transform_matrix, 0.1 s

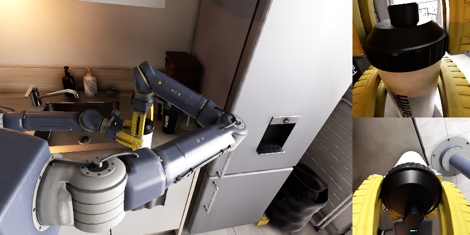R 490 -297 163, 0 0 -100, -96 29 0, 85. L 489 -303 109, -15 -98 -16, -99 15 0, 80. Camera -223 -329 754, 80 -11 -59, -5 -99 13
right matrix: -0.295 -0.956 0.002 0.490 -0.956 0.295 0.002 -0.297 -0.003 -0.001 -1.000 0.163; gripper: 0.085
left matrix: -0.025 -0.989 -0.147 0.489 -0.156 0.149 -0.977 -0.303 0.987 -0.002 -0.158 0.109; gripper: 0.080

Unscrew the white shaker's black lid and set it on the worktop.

right matrix: 0.214 -0.977 -0.002 0.490 -0.977 -0.214 -0.005 -0.298 0.005 0.003 -1.000 0.165; gripper: 0.076
left matrix: -0.025 -0.986 -0.165 0.489 -0.153 0.167 -0.974 -0.303 0.988 0.001 -0.155 0.109; gripper: 0.070
